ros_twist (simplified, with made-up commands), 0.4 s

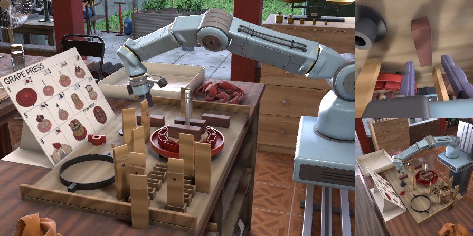R 699 -12 88, -22 -1 -97, 4 -100 0, 42. Base. Camera 167 1302 621, 28 -88 -37, -95 -30 0

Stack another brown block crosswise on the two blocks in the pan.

twist: {linear: {x: 0.014, y: -0.006, z: -0.027}, angular: {x: 0.01, y: 0.06, z: 0.00}}
gripper: {position: 0.042}
cmd_vel: {linear: {x: 0.000, y: 0.000}, angular: {z: 0.000}}
